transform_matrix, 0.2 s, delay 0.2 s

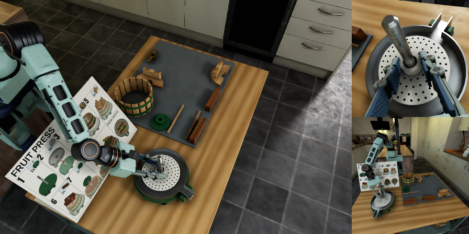R 757 -152 960, 65 32 -69, 44 -90 0, 37. Base. Camera 951 -506 1867, -19 53 -82, 94 33 0
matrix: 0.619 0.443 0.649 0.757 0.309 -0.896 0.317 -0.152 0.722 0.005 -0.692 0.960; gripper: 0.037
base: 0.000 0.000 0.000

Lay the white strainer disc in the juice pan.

matrix: 0.617 0.443 0.650 0.757 0.306 -0.896 0.320 -0.153 0.725 0.001 -0.689 0.949; gripper: 0.000
